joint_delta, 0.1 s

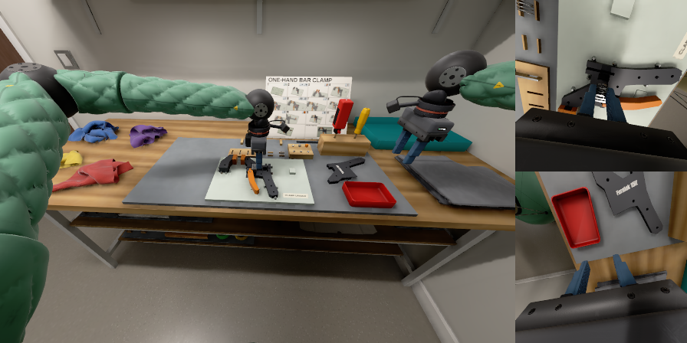R joints 128 73 -114 123 -75 94 -41, 593 -401 154, 0 0 -100, 100 0 0, 43. L joints 105 34 -101 116 -80 82 -9, 654 25 62, 0 0 -100, -100 -1 0, 19. Torso joints 484. Base. Head 3 38. Camera 146 2 435, 78 4 -63, 5 -100 0

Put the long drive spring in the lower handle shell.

L498499499500498498501494 B500500500
